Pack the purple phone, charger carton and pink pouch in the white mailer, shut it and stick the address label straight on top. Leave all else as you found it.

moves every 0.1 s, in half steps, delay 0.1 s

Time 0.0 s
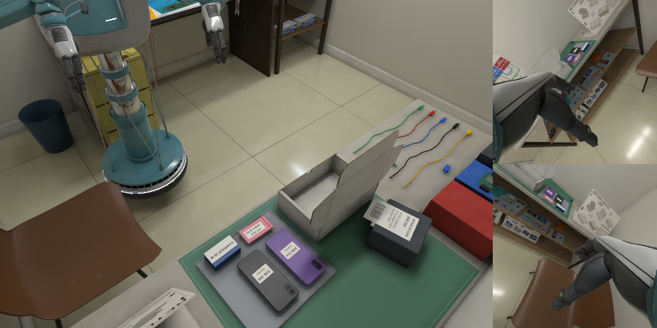C548 R379632455500600500537500407096t515488623i521606624m504606625e299601468 L474633493500600500463500593096t515512623i521394624m504394625e471622578

hold
R485508495500484500500 L484500505500508500500
R463520484500456500500 L458502511500520500500
R447526477500438500500 L436504517500532500500
R442530476500432500500 L422504520500538500500
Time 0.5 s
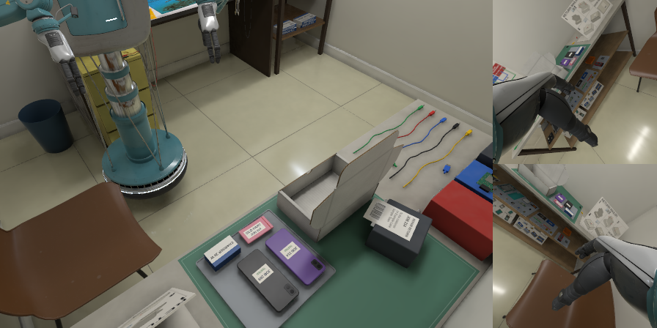C548 R374635453499600500555500417096t515488623i521606624m504606625e291600469 L468633495500600500473500596096t515512623i521394624m504394625e471622579

R442532476502430499500 L423504522500538500500
R441532474502430499500 L432504519501534502500
R440530473502430499500 L454504513501524502500
R441530474500430500500 L480502505
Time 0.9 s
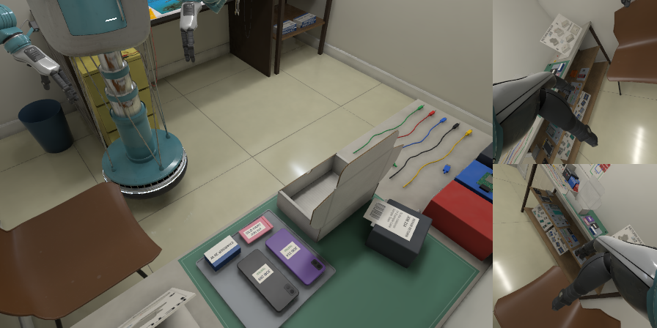C548 R361642448499600500590501455096t515488623i521606624m504606625e271596474 L453634499500600500499500600096t515512623i521394624m504394625e470623583

R443530473499432498500
R443530473500432500500
R444530475500430500500
R446528476500432500500 L500500500
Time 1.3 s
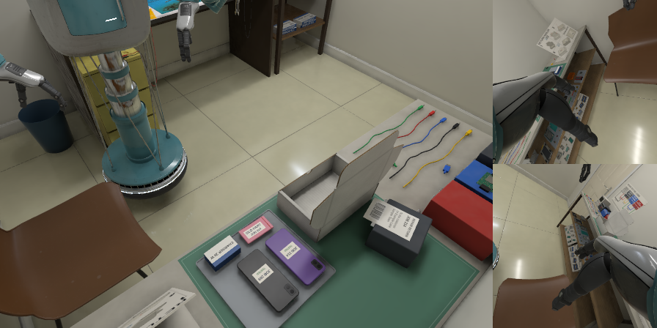C548 R349648442499600500600501505096t515488623i521606624m504606625e265594476 L452634500500600500501500600096t515512623i521394624m504394625e469623583

R463520484502450499500
R484508493500476500500
hold
hold
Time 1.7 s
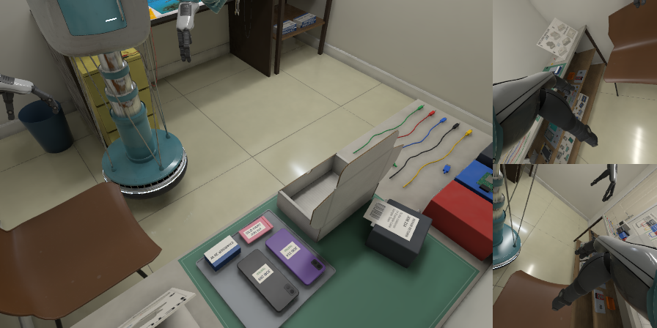C548 R342652439500600500594500534096t515488623i521606624m504606625e268596475 L452634500500600500501500600096t515512623i521394624m504394625e469623583

hold
B502501500
B506503502
B512506504
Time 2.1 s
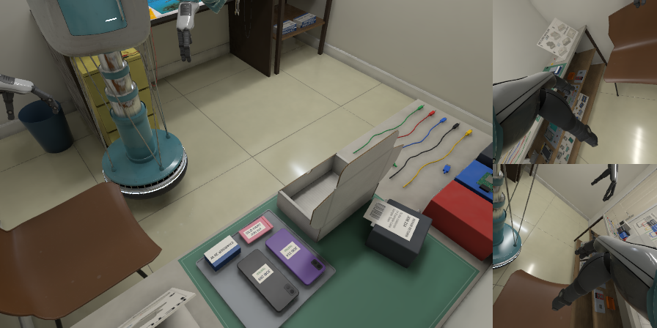C548 R343652439500600500594500534096t515488623i521606624m504606625e269596474 L452634499500600500501500600096t515512623i521394624m504394625e470623583

B519510505
B526513506
B531515508
B536518510
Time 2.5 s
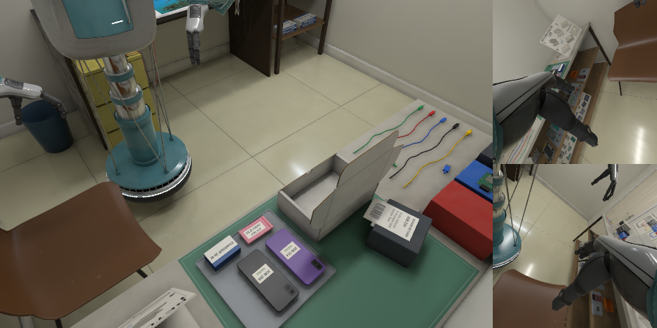C548 R353652432500600500594500535096t515488623i521606624m504606625e277596467 L461634494500600500499500600096t515512623i521394624m504394625e476623579

B541521511
B545523512
B549525513
B553527514
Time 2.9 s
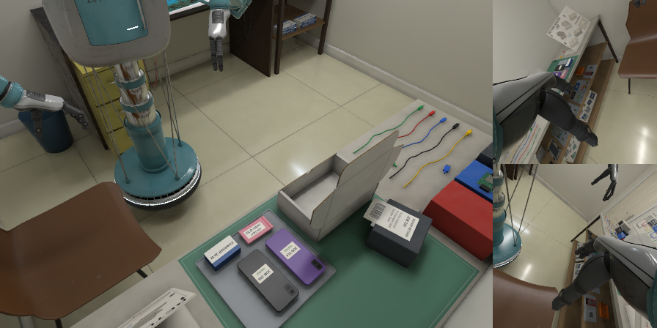C548 R374652418500600500592500539096t515488623i521606624m504606625e295596452 L480634484500600500495500600096t515512623i521394624m504394625e491623570

B556529515
B558530516
B560531517
B562532517
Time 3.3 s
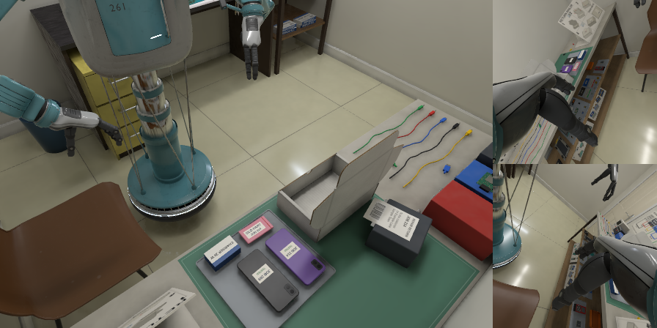C548 R403652400500600500590500543096t515488623i521606624m504606625e322596431 L506634471500600500491500600096t515512623i521394624m504394625e512623558

B563532517
B562532517
B562531517
B561531516
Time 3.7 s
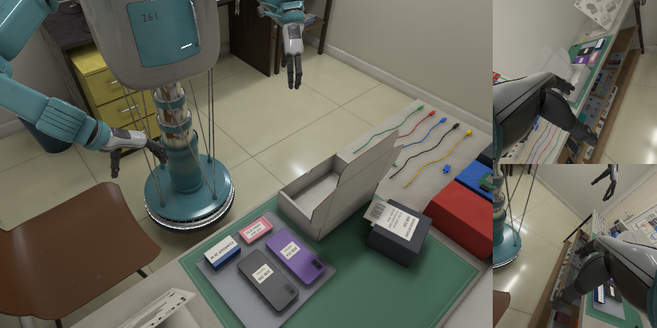C548 R436652382500600500588500548096t515488623i521606624m504606625e353596409 L535634459500600500485500599096t515512623i521394624m504394625e536623546

B559530516
B556529515
B553527514
B550526513
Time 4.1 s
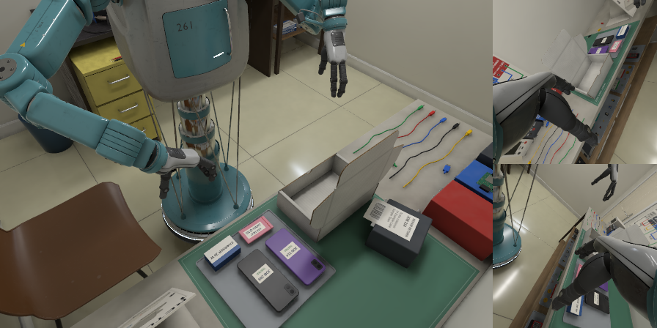C548 R467652368500600500585500552096t515488623i521606624m504606625e384596389 L562634449500600500481500598096t515512623i521394624m504394625e560623535

B546524513
B542521512
B537518510
B532516508
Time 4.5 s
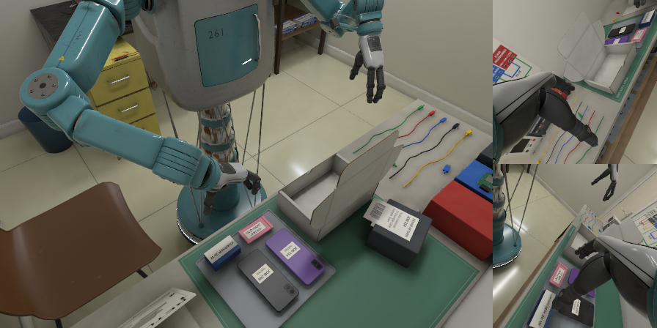C548 R492652357500600500583500555096t515488623i521606624m504606625e409596375 L584634442500600500477500597096t515512623i521394624m504394625e579623528

B526513507
B520510506
B514507504
B508504502
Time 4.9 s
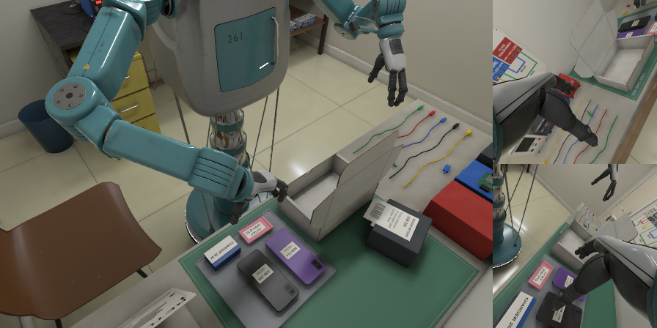C548 R505652352500600500582500557096t515488623i521606624m504606625e424596367 L595634439500600500475500597096t515512623i521394624m504394625e590623524

hold
hold
R514520496500498500500t500501501i500499501m500498500
R532544491500496500500t500507501i500493501m500493500
